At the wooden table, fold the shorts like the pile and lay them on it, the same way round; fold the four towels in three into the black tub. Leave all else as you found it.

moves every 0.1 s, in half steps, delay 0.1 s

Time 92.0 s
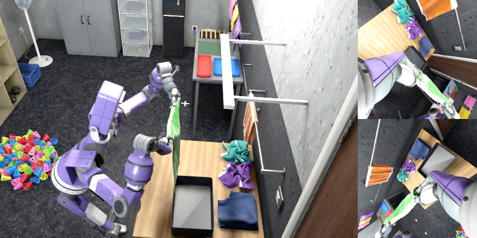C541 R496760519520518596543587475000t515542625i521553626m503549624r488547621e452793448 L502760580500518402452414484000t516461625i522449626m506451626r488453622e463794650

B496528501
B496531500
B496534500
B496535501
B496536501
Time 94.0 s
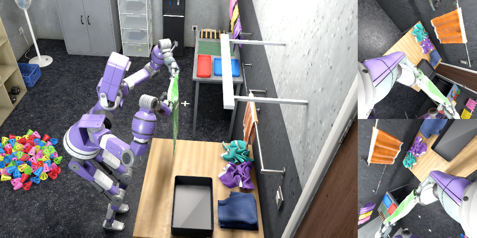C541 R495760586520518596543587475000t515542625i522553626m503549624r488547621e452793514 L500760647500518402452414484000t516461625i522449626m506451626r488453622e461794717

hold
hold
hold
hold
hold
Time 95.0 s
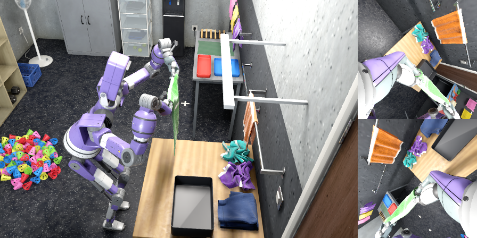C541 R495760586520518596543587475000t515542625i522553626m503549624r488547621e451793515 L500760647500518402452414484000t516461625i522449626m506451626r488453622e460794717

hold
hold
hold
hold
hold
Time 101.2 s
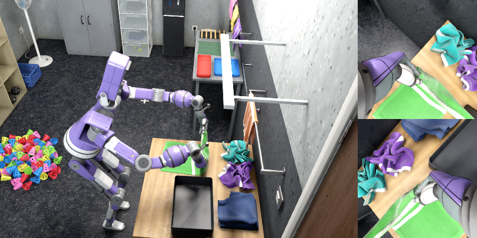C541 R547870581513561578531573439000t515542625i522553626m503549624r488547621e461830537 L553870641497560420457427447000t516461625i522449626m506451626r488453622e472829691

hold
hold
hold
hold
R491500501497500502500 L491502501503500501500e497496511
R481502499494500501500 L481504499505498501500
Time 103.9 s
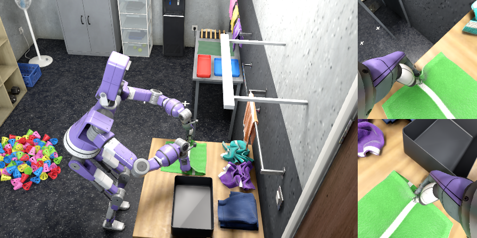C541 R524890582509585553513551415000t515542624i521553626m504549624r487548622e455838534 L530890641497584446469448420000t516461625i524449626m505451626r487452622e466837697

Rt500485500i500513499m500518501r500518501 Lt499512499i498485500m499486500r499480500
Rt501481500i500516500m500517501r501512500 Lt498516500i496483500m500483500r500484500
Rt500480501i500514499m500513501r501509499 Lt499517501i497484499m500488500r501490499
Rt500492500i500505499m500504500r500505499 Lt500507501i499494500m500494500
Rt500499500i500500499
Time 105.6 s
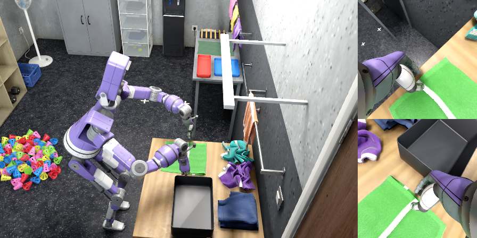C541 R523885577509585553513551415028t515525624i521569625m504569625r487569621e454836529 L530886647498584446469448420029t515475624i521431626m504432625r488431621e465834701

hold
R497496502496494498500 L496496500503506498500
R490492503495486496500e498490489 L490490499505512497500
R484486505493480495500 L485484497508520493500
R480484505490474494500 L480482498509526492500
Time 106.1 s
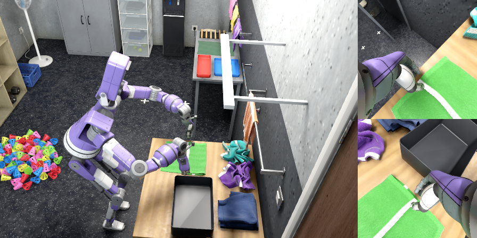C541 R521884577506586550522548415028t515525624i521569625m504569625r487569621e453834527 L527884647495586450461452421029t515475624i521431626m504432625r488431621e464833703

R476484507487470494500 L477482497511530491500
R473484509487468494500 L475484496510532489500
R473486509487468494500 L474486495510534489500
R473488509487466494500 L473488493511534491500
R471492510486466492500 L474490495511532491500
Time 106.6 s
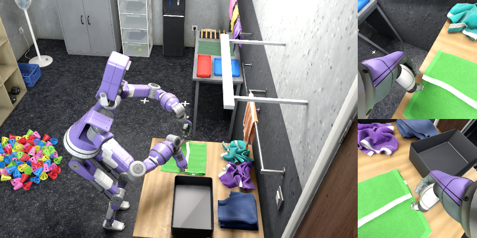C541 R513880579498592540549536421028t515525624i521569625m504568625r487569621e452832523 L521880647490592461435465433029t515475624i521431626m504432625r488431621e462831708

R471496510486466492500 L471494494511532491500
R470498513487466494500 L469498495512534488500
R470500513487468494500e495490487 L469500495510534489500e490490518
R470502513487466494500 L468502493511534491500
R469504514489466493500 L468504493511534491500
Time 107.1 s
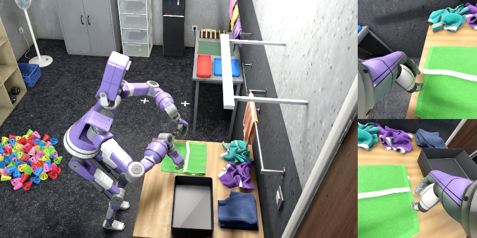C541 R505880582495596527574522436028t515525624i521569625m504568625r487569621e450831520 L512880645489596474414478453029t515475624i521431626m504432625r488431621e459829713

R468508512489468493500 L465510492511532491500
R467512515486468492500 L465512492511532491500
R468514516486466492500 L467512491513532490500
R467518515487466494500 L465516492513534490500
R465520516487468494500 L464520491510534489500
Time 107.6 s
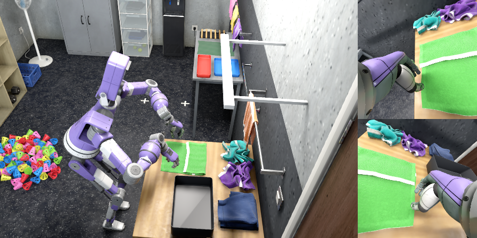C541 R497883585495599513591510460028t515525624i521569625m504568625r487569621e447832518 L503883644492599488402490480029t515475624i521431626m504432625r488431621e455830716

R463522517487468494500e495502496 L463524492510532489500
R466524517487468494500 L464524493511532491500
R471524514490472494500 L468524493509528492500
R475522512493478495500 L475520494508522493500e492500507
R482514508494484497500 L482516497504516495500
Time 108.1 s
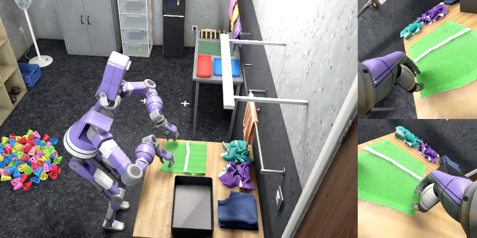C541 R488889589499600502599501485028t515525624i521569625m504568625r487569621e446833518 L495889642499600499400499506029t515475624i521431626m504432625r488431621e452832718

R489508504496490498500 L490508499503510498500
hold
L499500498
hold
hold
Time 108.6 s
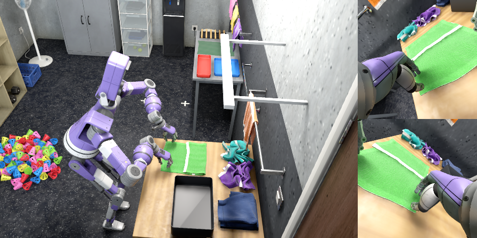C541 R487890589500600500599500490028t515525624i521569625m504568625r487569621e445834518 L493890642500600500401500511029t515475624i521431626m504432625r488431621e452831718

hold
R501506502 L500506500
R503512501 L500512500
R503518501 L498518501
R502522499 L498522501
R500526500 L497526499
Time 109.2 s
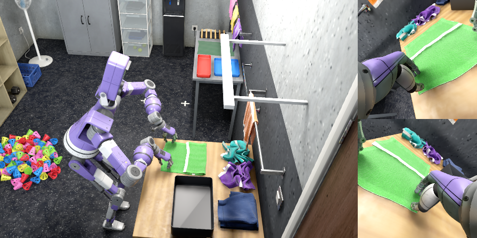C541 R488894589500600500599500490028t515525624i521569625m504568625r487569621e445835518 L493894642500600500401500511029t515475624i521431626m504432625r488431621e451833718

R500524500 L497524499
R503520501 L499520498
R503514501 L499514498
R500508500 L500508500
Rt500504499m500499500r500496500
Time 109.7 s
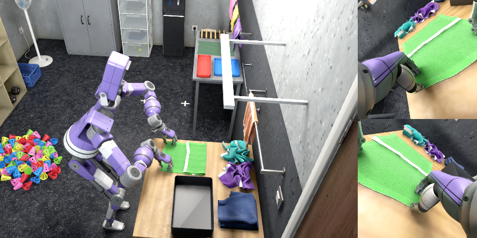C541 R488898589500600500599500490028t515525624i521569625m504568625r487569621e444838519 L493898642500600500401500511029t515475624i521432626m504432625r488431621e450835717

Rt501511498i500496500m500497500
Rt502517496i500492499m500495499 Lt500499500
Ri500492498r500498500
Rt500506499i500495499m500496499r500497500 Li500501500
R502502499t501511496i499492498m500494499r500496500 Lt500495500i500506500m500505500r500505500
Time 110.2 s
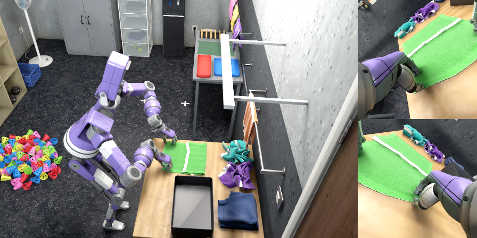C541 R488898589500600500599500490006t517541620i521561623m504563624r487564621e444838519 L493898642500600500401500511028t515475624i521432626m504432625r488431621e450835717

R504500500t502520490i499486495m501491497 L503504501
R506500499t502521490i499486495m501492497r500497500 L504504500t500495500i500506500m500505500
R507500500t502520490i500486495m500493498r500497500 L504504500t500495500i500506500m500505500r500505500
R507500500t502520490i500485495m500493498e508494502 L504504500i500506500m500505500
Rt503521489i500484494m500492497r500497500 L504504500t500495500i500507500m500505500r500505500
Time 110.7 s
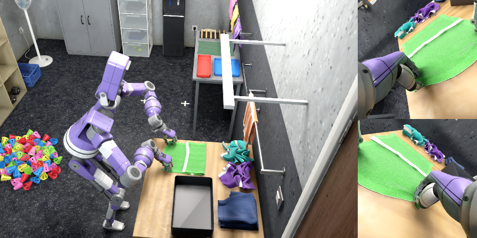C541 R489898589500600500599500490000t517544620i521560624m504559624r487559621e445837519 L494898642500600500401500511014t515469625i521440626m504439625r488439621e451835717

R506502499t502522489i499483494m501491497 L504504500t500495500i500507499m500505500r500505500
R506502499r500498500 L504504500t500495500i500508499m500505500r500505500
R506502499t502523488i499482493r500498500 L504506500t500494500i500507499m500505500r500505500
R506502499t503524488i500482493m500490497r500498500 L505506501t500494499i500506499m500505500r500505500
Rm500490496 Lt500497499i500506499m500505500r500505500
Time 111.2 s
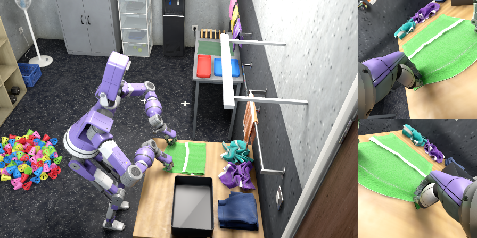C541 R490898589500600500599500490000t517544621i520559624m504558624r487555621e445837519 L495898642500600500401500511003t515465626i521448626m504446625r487446622e451835717

Ri500481492 Lm500505500r500505500
Rt502525487i499480492m501490496r500499500 Lm500506500r500505500
Lt501487497i499506498m500502499
Rr500499500 Lt502472490i498513494m501505496
R501504502t502526486m500489495r500499500 Lt504460481i498521490m501509494
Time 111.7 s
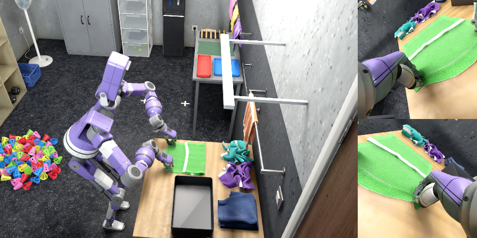C541 R491898589500600500599500490000t518544621i522559625m505557625r487554621e445837519 L496898642500600500401500511000t515465625i520450626m504450625r487453622e451835717

Rr500499500 Lt505460480i499523489m501510494
Rr500499500
Ri498480491
R503500501 L503502501
R507492500 L507494500
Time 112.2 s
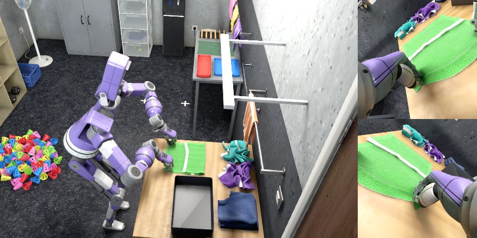C541 R491898589500600500599500489000t519544621i525559625m504556625r487553621e445837519 L496898642500600500401500511000t515464625i521450626m505450625r487453622e451835717

R512484500t500527486 L515484498
R518472499r500499500 L522472499e512482497
R523466496 L527466498e515478498
R527462496 L531462498e517478497
R530464496i494479491 L533464497
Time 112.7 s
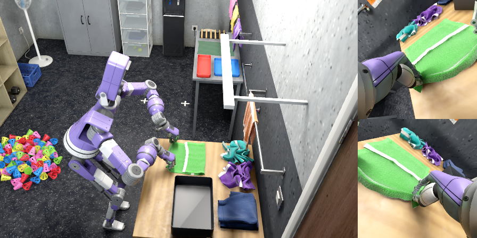C541 R496891588500600500599500490000t520545622i526559625m504552624r487552621e447833519 L502891641500600500401500511000t515464625i521450626m505450625r487453622e454831716

R533464497 L536464498
R532466495 L537466497
R536466495i498478491 L541466495
R539466496 L541468495
R539466496e515474505 L545466497
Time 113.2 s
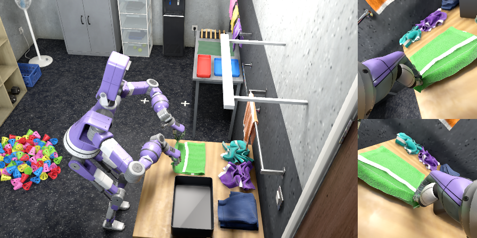C541 R505882587500600500599500490000t518546621i516560625m504552623r487552621e451828520 L512882640500600500401500511000t515464625i521450626m505450625r487453622e459827714

R541468495m501494497 L545468497
R543474494 L545472497
R544482493 L546482496
R545490494i504477491 L548490495
R546502496499500503500 L546500496499500503500e520490479
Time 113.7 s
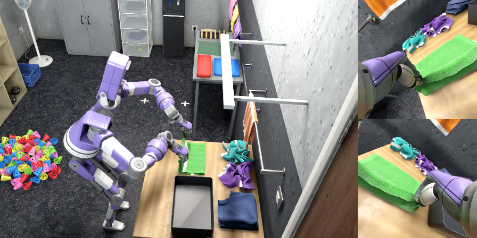C541 R516876586500600500599500490000t518546621i516560625m504552623r487552621e454823522 L524876639500600500401500511000t515464625i521450626m505450625r487453622e463825709

R548512495500500504500t501526485r500499500 L548510495500500504500
R548518495501500506500m500494497 L548520495501500506500
R547524493501500506500e517498525 L548526495501500506500
R546528496501500506500 L546528496501500506500
R544528495500500504500m501494497 L542528496500500504500
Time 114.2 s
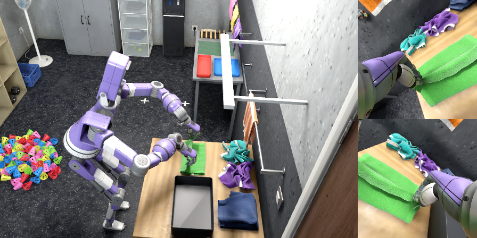C541 R529881584494600501599506490000t519546622i516559625m503551623r487551621e459823528 L537881638494600501401494511000t515464625i521450626m505450625r487453622e469825700

R539530496500500504500 L539532496500500504500
R537532497500500504500 L539532496500500504500
R535536496501500506500 L535534496501500506500
R532536495501500506500 L533536497501498506500
R527532496500502504500 L526534497500500504500
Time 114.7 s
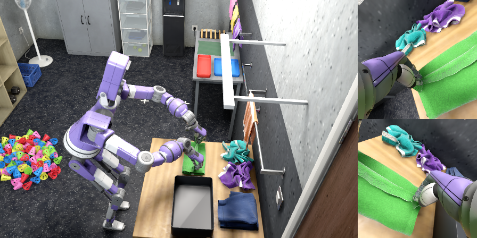C541 R539890583488599502599512490000t519546622i516559625m504551623r487551621e462827537 L546890637488599501401488510000t515464625i521450626m505450625r487453622e473828690

R520526498 L520526498499500503500
R513520499498500501500 L513520499
hold
R503502501500500500500
R500500500
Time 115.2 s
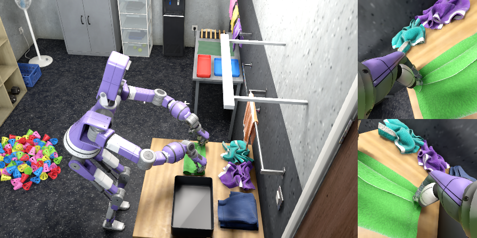C541 R542894583486599501598514489000t519546622i516559625m504551623r487551621e464828541 L549894636487599501401487510000t515464625i521450626m505450625r487453622e474829686

hold
Rt501524487i504478491m501495498r500501500 Lt504463481i498520490m500508495r500499500
R502500499t499508495i504489495m501505500r500509501 L503500501t502480491i500505497m499497498r499491501
R504498500t496484502i503508500m500517502r500520501 L504498500t500505498i500485500m499481501r499481501
Rt493472503i500517500m500522502r500524500 Lt499519500i499478500m499477501r500473500
R504496500501500497500t494470503i500518500r500516499 L502498499501500497500t500524501i499477499m500481501
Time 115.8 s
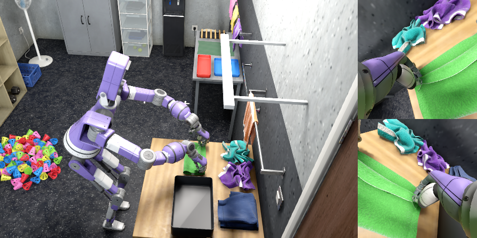C541 R542894583486599501598514489017t517533623i521566625m504565625r487569622e464828542 L550894637487599501401487510016t515467623i521437626m504434626r487435623e474829685

R504496500t498482501i500511500m500511501r500508499 L502498499t500517501m500489500
R503496501501500497500t500494500i500503500 L502496499t500506500i500494500
R501492502500500496500m500504500 L502490499498500497500i500499500
R500486500499500494500t500501500 L500484500499500494500t500499500r500499500
R501478497498500492500 L498478501499500491500
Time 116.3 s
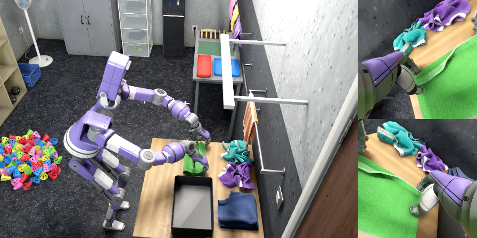C541 R543892583490600501599510489045t515516624i521577626m504576625r487577621e463828540 L550892636490599501401490510045t515483624i521423625m504423626r487424622e473829687

R500474500499500491500 L497474499498500489500
R500472500498500489500e498486480 L497474499498500489500
R500476500498500489500 L498476501499500491500e498488520
R500480500499500491500 L497480499500500493500
R502486499 L500484500499500494500
